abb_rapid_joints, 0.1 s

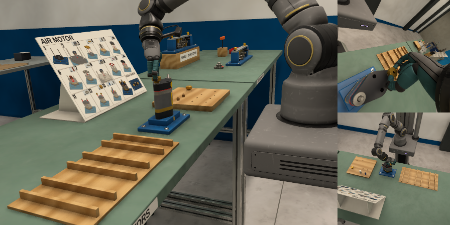R joints 34 33 32 87 17 81 -120, 454 11 132, 0 0 -100, -35 94 0, 11, tips 14 22 90, 15 55 91, 6 37 60. Torso joints 562. Base. Camera 50 783 306, 41 -86 -29, -91 -42 -5
MoveAbsJ [34.2,32.7,31.6,87.3,16.8,81.1,-120.1], vmax, fine, tool0;
g_MoveTo 11.0;
Set_thumb [14.0,22.1,90.2];
Set_index [15.4,54.7,91.1];
Set_middle [5.6,36.8,59.8];
Set_torso [562.2];
Set_base [0.0,0.0,0.0];

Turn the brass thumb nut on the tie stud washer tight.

MoveAbsJ [39.7,19.7,29.4,104.3,31.7,60.8,-104.1], vmax, fine, tool0;
g_MoveTo 0.0;
Set_thumb [14.8,30.8,87.0];
Set_index [15.8,45.6,87.0];
Set_middle [5.6,36.8,57.5];
